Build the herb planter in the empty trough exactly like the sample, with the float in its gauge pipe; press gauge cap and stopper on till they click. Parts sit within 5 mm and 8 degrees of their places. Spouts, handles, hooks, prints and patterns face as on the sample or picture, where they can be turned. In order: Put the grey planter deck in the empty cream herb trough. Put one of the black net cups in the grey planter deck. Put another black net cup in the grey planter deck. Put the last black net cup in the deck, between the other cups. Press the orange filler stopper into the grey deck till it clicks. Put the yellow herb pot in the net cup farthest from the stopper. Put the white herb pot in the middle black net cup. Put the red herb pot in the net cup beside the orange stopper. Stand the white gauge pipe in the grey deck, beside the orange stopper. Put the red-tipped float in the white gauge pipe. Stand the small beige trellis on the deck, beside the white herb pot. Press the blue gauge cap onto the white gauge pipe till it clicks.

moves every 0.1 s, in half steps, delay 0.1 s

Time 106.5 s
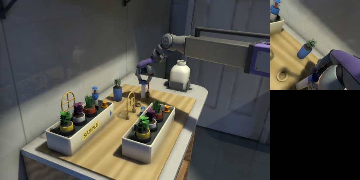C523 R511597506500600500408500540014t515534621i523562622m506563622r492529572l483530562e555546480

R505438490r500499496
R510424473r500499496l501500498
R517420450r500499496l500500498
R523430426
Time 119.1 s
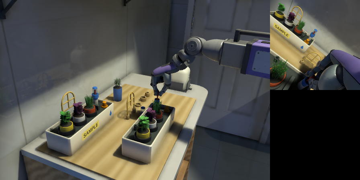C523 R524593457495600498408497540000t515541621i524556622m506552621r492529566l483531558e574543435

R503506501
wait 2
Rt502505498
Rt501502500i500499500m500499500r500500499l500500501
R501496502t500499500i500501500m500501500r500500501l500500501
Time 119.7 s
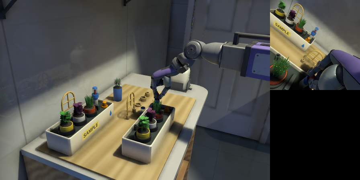C523 R524595457495600498408497540000t515541622i524556622m506552621r492529565l483531558e574545435

Rr499500500l501500500
Rt500499500i500501500m500502500r500500499l501500500
R502498499t500499500i500501500r500500499
Rt500497500i500503501m500504500
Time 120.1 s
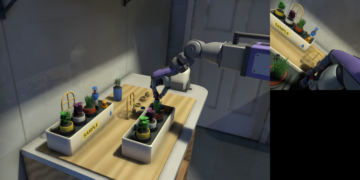C523 R524594457495600498408497540002t515539622i524558622m506553622r492529566l483530558e573545435

R502492499t500493500i500507501m500510500r500500503l500500502
R503478501t500492500i500509501m500513501r499501506l500500505
R498462501500498500500i499508500m500512501l500500507
R474454511501496497500m500509501l500501508
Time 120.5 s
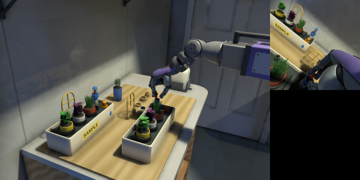C523 R524592457495600498408497540018t515532622i524566623m506564622r492529570l483530561e573542436

R445458521502494496500i500499499m500501500r500501503
R419474532502492496500i500497500m500497500r500501503
R406488538501490495500m500496500r500501503
R403496537501490495500i500498500r500501503l500501502
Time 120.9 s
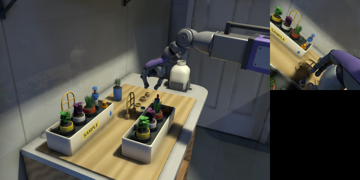C523 R512585462498600499406499535021t515530622i524567623m506567622r492530575l482531567e558536443

R411502535502490496500l500501502
R440514524502494499500l500501502
R469522514l500501503
R490518503
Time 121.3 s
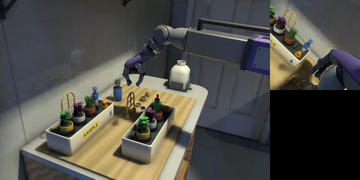C523 R497587468502600499405502530020t515530622i524565623m506566623r492531578l482532569e544538449

hold
hold
hold
hold
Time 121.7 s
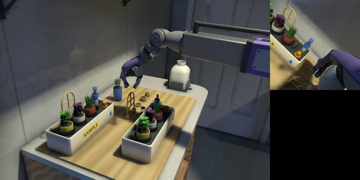C523 R496589468501600500405501530020t515530622i524565623m506566623r492531578l482532570e544539449

R503510501499508498500t500498500i500501500m500501500
R503526501498514497500
R502544499498512497500i500501500
R502554499
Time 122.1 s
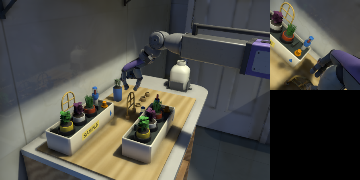C523 R496593468503600499407503536022t514529622i524566623m506566623r492531578l482532570e543541449

R503552501
R503542501
R504528500
R504518500
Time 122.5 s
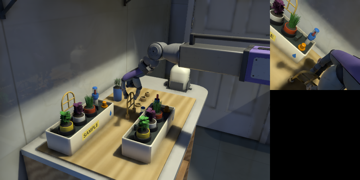C523 R496603468503600498407504537023t514528622i524566623m506566623r492531578l482532570e543549448

R503508501
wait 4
Rt501502500m500499500
Rt501505500i500497500m500496500
hold
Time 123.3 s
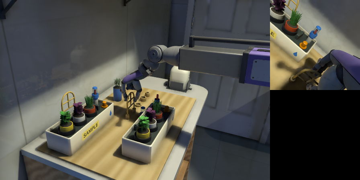C523 R496604468503600498407504537023t515529622i524566623m506566623r492531578l482532570e543551448

Rt500505500i500496500m500496500
Rt500504500i500496500m500496500
Rt500504500i500496499m500496500
Rt500504500i500496499m500496500
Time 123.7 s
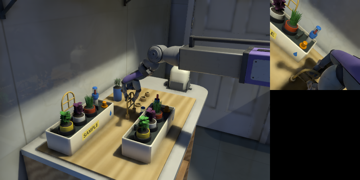C523 R496604468503600498407504537011t515535622i524561623m506561623r492531578l482532570e543551448

Rt500504500m500495500
Rt500504500i500501500m500495500
Rt500504500i500501500m500495500
Rt500499500m500501500
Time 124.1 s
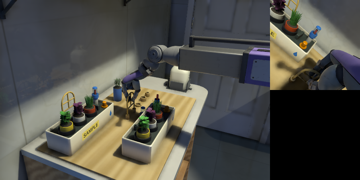C523 R496604468503600498407504537004t515539622i524559622m506556623r492531578l482532570e543551448

Rm500501500
hold
Rt500507498i500503501m500495499l501500500
Rt501513495i499500500m499492497r500499496l501499497
Rt502517493i499497499m499491496l501499496
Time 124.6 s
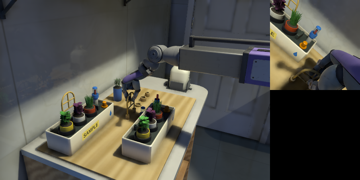C523 R496604468503600498407504537003t515540622i523561622m507556624r492531578l482532570e543551448

R502494499t501514494m499490495r500499496l502499496
R503480501r500499496l502499496
R503464501t501512495m499489494r500499496l501499496
R503448498r500499496l501499496
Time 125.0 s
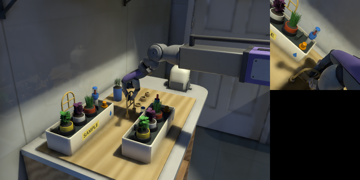C523 R496602468503600498407503537000t515542621i523558621m507556624r492530574l484531565e543550448

R505436492501500502500m499489495r500499496l501499496
R509418476502496503500i500497499m499491496r500499496l501500497
R514410457501494506500
R519418428500492507500i499496499r500499496l500501498
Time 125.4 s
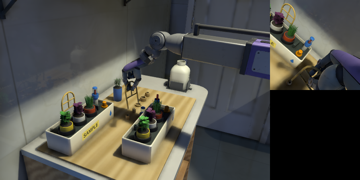C523 R497589465502600499406502535000t516542621i523560622m506554623r492529569l484530560e544540446

R524440404500492507500
R527464390500492507500t500511495m500492496r500500496l500501499
R529482385501492509500
R528494387498492508500
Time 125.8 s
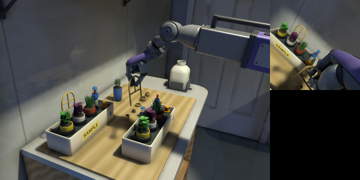C523 R502578443496600500405496530000t516542621i522560622m506554623r492528566l483531557e554531427

R527504393498492508500t499511496r500500497l500500499
R520516420499494505500
R514524450
R506520480
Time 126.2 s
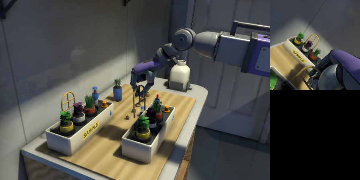C523 R505580427492600500404492526000t516542621i522560622m506554623r492528564l483531556e560533415

R503508493
hold
hold
R503500501499492503500
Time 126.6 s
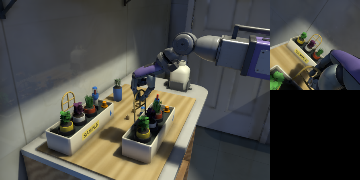C523 R505582426492600499404492526000t516542622i522560622m506554623r492528564l483531556e560536412

R504504502500484504500
R504506502500480504500
R504504502501480506500t498511495i500495499m500493497l501500501
R504504500501480506500
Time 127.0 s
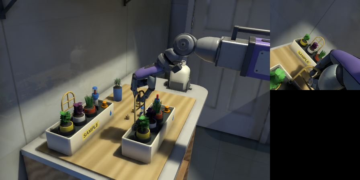C523 R505583426490599499402490516000t516542622i522560622m506554623r492528564l483531556e561537415

R504508500503482505500
R504518500501488502500
R503528501
R503528501
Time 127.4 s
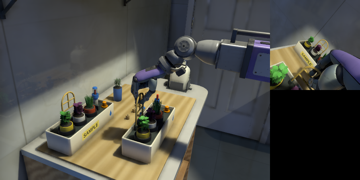C523 R506586425487599499401487505000t515542622i523559622m507554623r492528564l483531556e563539417

R501520502
R501510502
hold
R503500501
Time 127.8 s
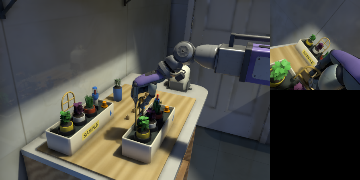C523 R506589426487599498401487506000t515542621i523559622m507554623r492528564l483531556e562543417

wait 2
Rt499505498i500498499m499496498
Rt500499500i500499500m500499500r500500501l501500500
Ri500501500m500501500r500500501l500500499
Ri500501500r500500499l499500500
Rt499500500i500501500m500501500r500500499l500500501
Rt499499500i500501500m500502500l500500501
Rt499494500i500508501m500506500r500500501
